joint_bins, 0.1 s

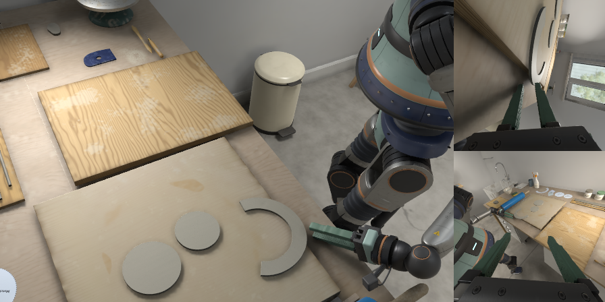R joints 66 39 -28 100 -65 90 -14, 416 -94 410, -5 85 -52, 97 -9 -24, 80. L joints -44 8 60 93 -68 75 4, 183 471 27, 89 -28 -36, 40 9 91, 24. Torso joints 425. Camera 278 1103 917, 14 -66 -74, -96 -27 6

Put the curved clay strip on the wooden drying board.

128 128 128 128 128 128 128 255 129 128 126 131 126 125 131 78 128
